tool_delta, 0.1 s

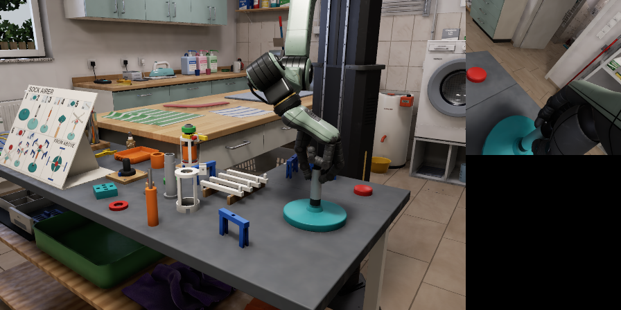R 194 289 820, 0 100 1, 92 0 -39, 16, tips 19 38 148, 31 74 150, 8 73 149, -14 49 76. Base. Camera 402, 0 28 96, 100 0 0

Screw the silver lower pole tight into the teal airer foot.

R501502500499499542485t502518494i498492497m500493497r500500497 B500500500
